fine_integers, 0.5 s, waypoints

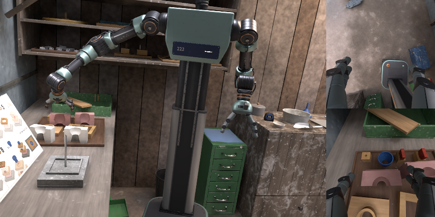R 103 -727 919, -59 -24 -77, -38 92 0, 116, tips 0 -67 145, 12 66 147, -12 66 147. L 270 249 977, 30 0 -95, 0 -100 0, 126, tips 0 75 145, 12 -74 147, -12 -74 147. Base. Camera 1501 44 1377, -96 -12 -26, -15 98 10
10322,-72715,91872,4765,-24089,1696,11564,0,-6716,14534,1151,6562,14652,-1152,6554,14652,26959,24939,97734,-31038,-6,-4748,12610,0,7515,14544,1151,-7409,14653,-1152,-7409,14653,0,0,0

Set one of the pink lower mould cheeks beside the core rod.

10349,-72726,86648,4410,-24242,1569,11601,0,-6630,14551,1152,6536,14719,-1152,6528,14719,26972,24978,97719,-31052,-8,-4742,12610,0,7516,14543,1151,-7410,14652,-1151,-7410,14652,10,11,0
